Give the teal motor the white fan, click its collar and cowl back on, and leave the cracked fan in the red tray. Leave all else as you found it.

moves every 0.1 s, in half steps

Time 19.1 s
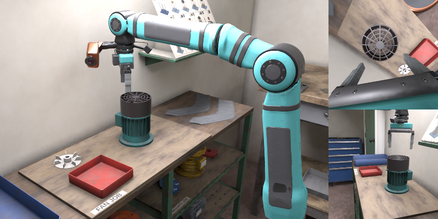C523 R467606547501600500525500403110

R487552499
R498528499501500503500
hold
hold
R501498498
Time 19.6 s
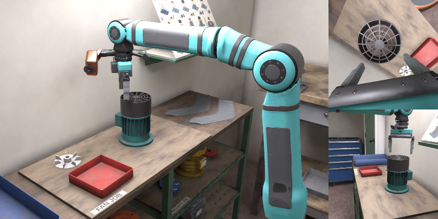C523 R466612547500600500525500403110

hold
hold
hold
R503496499
R504494498
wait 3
R502502501
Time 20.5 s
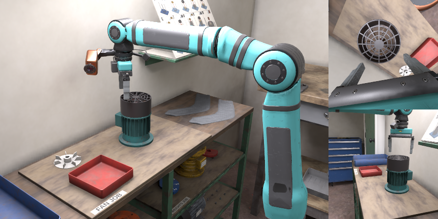C523 R466611547500600500525500403110

R503518499
R503538499
R503560499
R504572500
R507570500
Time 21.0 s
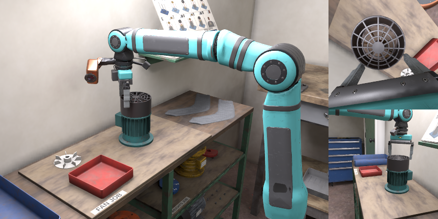C523 R467621547500600500525500403110

R512560500
R518540501
R521520503
R519506504
hold
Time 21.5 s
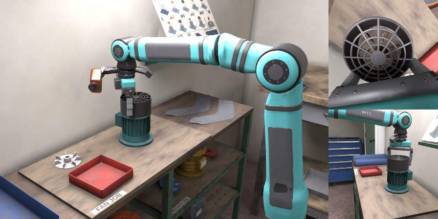C523 R469628548500600500526500403110

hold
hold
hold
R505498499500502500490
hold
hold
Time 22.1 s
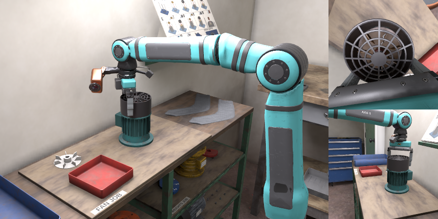C523 R469628548500600500526500403109

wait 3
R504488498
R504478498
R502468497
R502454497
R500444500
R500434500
